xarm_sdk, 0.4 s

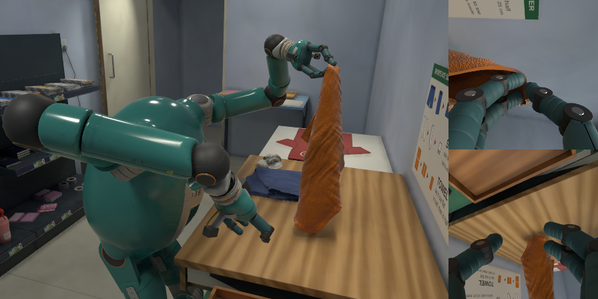R 388 -337 1063, 24 53 -81, -90 43 0, 46, tips 0 -32 146, 12 31 147, -12 31 146. L 500 75 1371, 76 -62 -17, 13 -12 98, 0, tips 0 9 147, 12 -7 148, -12 -7 147. Base. Camera 512 -995 1476, -26 91 -33, 96 29 3
right.set_servo_cartesian([387.9, -336.5, 1063.3, 179.7, 35.6, -115.4])
right.set_gripper_position(308)
right.move_thumb(0.0, -32.0, 145.7)
right.move_index(11.5, 30.6, 146.6)
right.move_middle(-11.5, 30.9, 146.5)
left.set_servo_cartesian([500.5, 75.5, 1371.5, 100.0, -0.6, 50.8])
left.set_gripper_position(0)
left.move_thumb(0.0, 8.8, 147.3)
left.move_index(11.5, -7.2, 147.8)
left.move_middle(-11.5, -7.1, 147.0)
base.move(0.0, 0.0, 0.0)

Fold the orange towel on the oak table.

right.set_servo_cartesian([387.9, -336.7, 1063.2, 179.7, 35.7, -115.4])
right.set_gripper_position(310)
right.move_thumb(0.0, -31.9, 145.6)
right.move_index(11.5, 30.6, 146.5)
right.move_middle(-11.5, 30.3, 146.4)
left.set_servo_cartesian([525.6, 76.0, 1373.2, 99.3, 3.2, 59.4])
left.move_thumb(0.0, -21.5, 128.9)
left.move_index(11.5, 16.2, 135.3)
left.move_middle(-11.5, 14.2, 135.8)
base.move(0.1, 0.0, 0.0)
